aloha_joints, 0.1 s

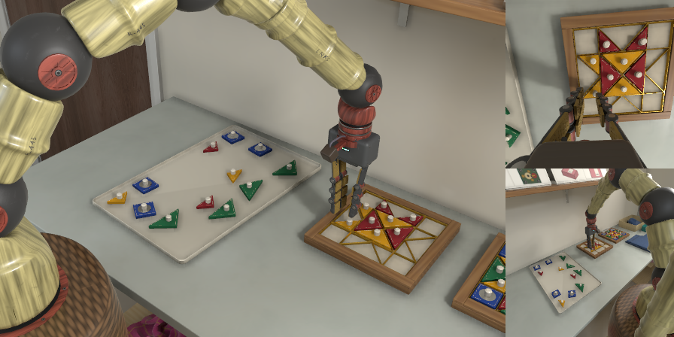R joints 7 35 23 75 0 47 -19, 701 -88 73, 0 0 -100, 21 -98 0, 24. Torso joints 166. Base. Camera -62 -757 832, 51 66 -56, 80 -61 1
[0.130, 0.607, 0.399, 1.313, -0.003, 0.814, -0.335, 0.18, 0.166, 0.000, 0.000, 0.000]

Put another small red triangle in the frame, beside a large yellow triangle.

[0.059, 0.561, 0.409, 1.353, -0.003, 0.812, -0.247, 0.18, 0.166, 0.000, 0.000, 0.000]
